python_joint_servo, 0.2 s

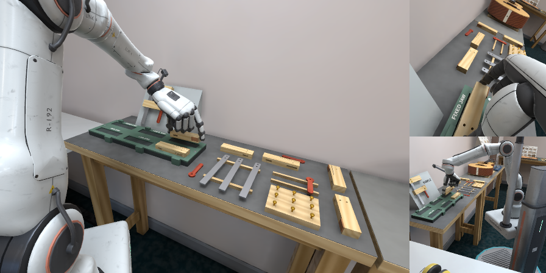R joints -66 15 100 -69 91 105, 423 424 69, 19 12 -97, 68 -73 4, 87, tips 21 -7 177, 22 139 178, 9 64 89, -15 61 79, -31 59 72. Torso joints 388. Base. Camera 216 -267 392, 35 84 -42, 93 -36 6
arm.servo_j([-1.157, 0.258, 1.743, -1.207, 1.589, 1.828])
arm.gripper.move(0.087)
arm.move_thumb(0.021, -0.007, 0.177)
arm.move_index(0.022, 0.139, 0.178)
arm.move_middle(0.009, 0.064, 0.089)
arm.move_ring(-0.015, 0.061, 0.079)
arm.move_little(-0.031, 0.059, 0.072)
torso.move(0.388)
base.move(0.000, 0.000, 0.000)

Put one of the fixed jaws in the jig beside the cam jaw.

arm.servo_j([-1.167, 0.266, 1.756, -1.191, 1.574, 1.848])
arm.gripper.move(0.072)
arm.move_thumb(0.022, 0.015, 0.179)
arm.move_index(0.022, 0.117, 0.181)
arm.move_middle(0.009, 0.063, 0.089)
arm.move_little(-0.030, 0.059, 0.072)
